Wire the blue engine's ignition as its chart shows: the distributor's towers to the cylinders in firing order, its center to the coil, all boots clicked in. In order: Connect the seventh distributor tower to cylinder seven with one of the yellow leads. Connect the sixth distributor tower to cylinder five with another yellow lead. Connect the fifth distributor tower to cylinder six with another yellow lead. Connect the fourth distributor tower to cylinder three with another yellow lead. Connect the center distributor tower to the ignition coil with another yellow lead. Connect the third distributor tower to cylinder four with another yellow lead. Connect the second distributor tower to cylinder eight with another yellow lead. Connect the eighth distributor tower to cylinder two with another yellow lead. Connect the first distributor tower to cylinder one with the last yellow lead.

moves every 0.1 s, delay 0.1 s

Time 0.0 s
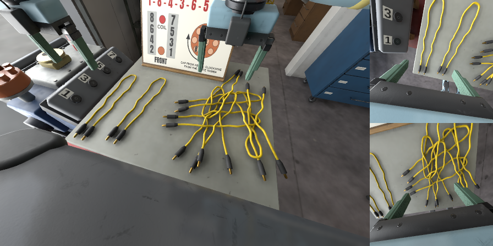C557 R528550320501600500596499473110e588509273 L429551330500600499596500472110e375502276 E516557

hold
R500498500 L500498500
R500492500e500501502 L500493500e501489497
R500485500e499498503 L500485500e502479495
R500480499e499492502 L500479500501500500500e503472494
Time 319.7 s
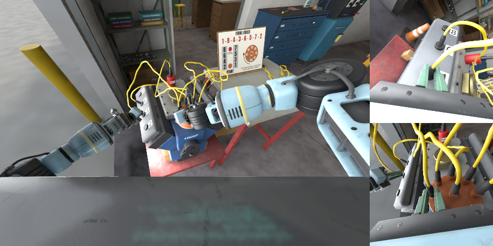C551 R495614359462561570588499548014e582544310 L436643381507558581564435540014e391595274 E500552

hold
hold
R501509501 L505506503
R501504501 L502503502
R501501501 L501501501
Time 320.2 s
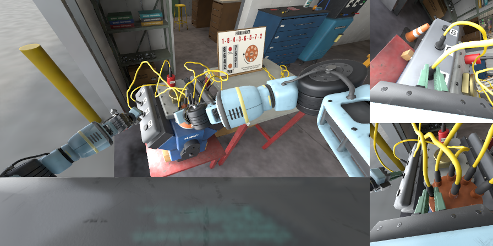C551 R495614358462561569588500548014e583544309 L436642380508558581564435540014e391595273 E500552

R502499501 L500499501
L500499501
hold
hold
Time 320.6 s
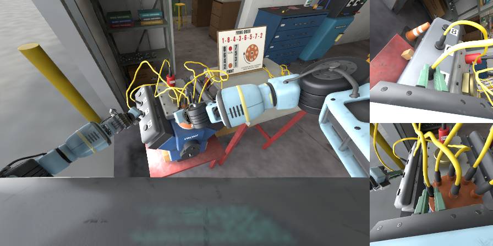C551 R495613357462563568587500549014e583543308 L436642379509559580565435541014e390594272 E500552

hold
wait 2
R502500500500501500510 L500500501500500500510
R502501500500501500511 L501500501500500500518
L501502500
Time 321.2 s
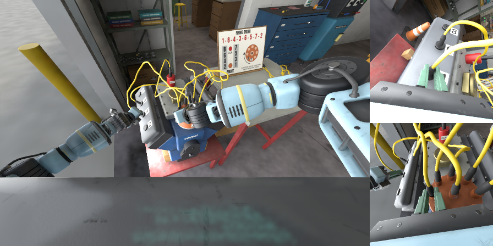C551 R495614358462563568587500549014e583542308 L436642380509559580565435541019e390593272 E500552

R500503500
hold
L500500499
R501498498 L499497495
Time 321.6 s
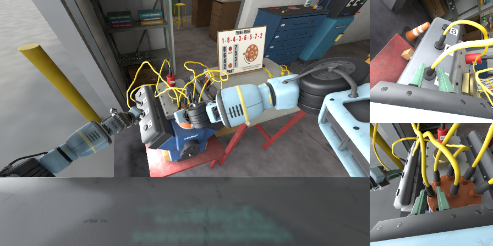C551 R495614358463563568588500548025e583543309 L436642380509559580565435541032e390594273 E500552

R502495496 L498493490
R504491492e504490499 L495486482
R506488489 L492479476500501501500
R507483487 L488473475501503505500
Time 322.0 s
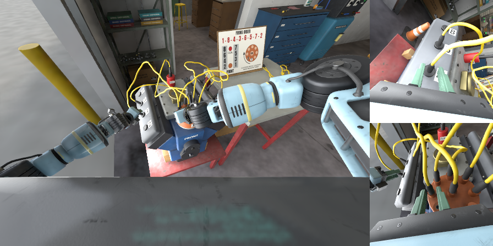C551 R496612356463563568588500548025e584541308 L435639376509559580565435541032e386592269 E500552

R508480486 L484469477502506509500e472473485
R507476487 L480465480502509512500
R506473489501500500500 L479461484501511515500
R504471491e508478494 L484458488501511515500
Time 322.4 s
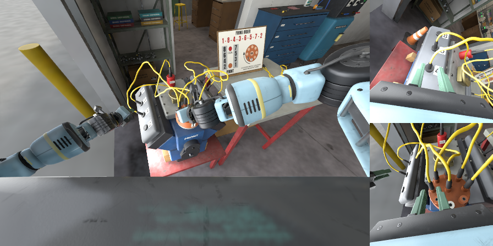C551 R499603351463563568588500548025e589534307 L428625366508558581575442533032e374582263 E500552

R504468493501500501500e507474493 L491453493501510513500
R503466495 L496451497501508512500
R503466496501500501500 L499449499501508511500
R502464498 L500448500501508511500
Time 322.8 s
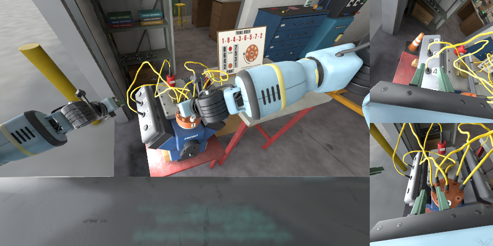C551 R501590347462562569588500548025e592524304 L423606362508558581589459520032e367569261 E500552

R501465499e504476490 L500449500501507511500
R501466500500501500500e502475490 L500449500501507510500
R502468501499502500534e502475489 L501449500501508510540
R507473501496505498500 L507454500501511510540
